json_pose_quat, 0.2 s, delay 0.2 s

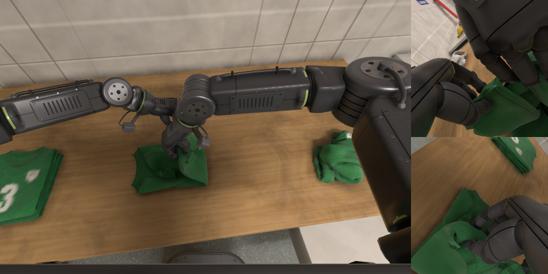R 400 64 954, 3 -25 -97, -7 97 -25, 2, tips 16 34 103, 24 49 106, 3 49 105, -11 44 103, -23 44 92. L 493 77 954, 3 -24 -97, -20 95 -24, 0, tips 17 -37 102, 23 -50 106, 3 -50 105, -11 -44 102, -24 -45 92. Base. Head 0 55. Camera 127 1 1425, 57 0 -82, 0 -100 0
{"right": {"position": [0.400, 0.064, 0.954], "rotation": [0.012, -0.035, 0.992, -0.124], "gripper": 0.002, "thumb": [0.016, 0.034, 0.103], "index": [0.024, 0.049, 0.106], "middle": [0.003, 0.049, 0.105], "ring": [-0.011, 0.044, 0.103], "little": [-0.023, 0.044, 0.092]}, "left": {"position": [0.493, 0.077, 0.954], "rotation": [0.004, -0.104, 0.987, -0.123], "gripper": 0.000, "thumb": [0.017, -0.037, 0.102], "index": [0.023, -0.050, 0.106], "middle": [0.003, -0.050, 0.105], "ring": [-0.011, -0.044, 0.102], "little": [-0.024, -0.045, 0.092]}, "base": [0.000, 0.000, 0.000], "head": [-0.001, 0.960]}

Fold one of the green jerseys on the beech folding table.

{"right": {"position": [0.396, 0.097, 0.937], "rotation": [0.013, -0.035, 0.990, -0.139], "gripper": 0.000, "thumb": [0.017, 0.061, 0.088], "index": [0.017, 0.032, 0.098], "middle": [0.004, 0.040, 0.101], "ring": [-0.011, 0.042, 0.102]}, "left": {"position": [0.490, 0.111, 0.937], "rotation": [0.005, -0.104, 0.985, -0.139], "thumb": [0.017, -0.060, 0.089], "index": [0.017, -0.032, 0.098], "middle": [0.004, -0.042, 0.102], "ring": [-0.010, -0.043, 0.102]}}
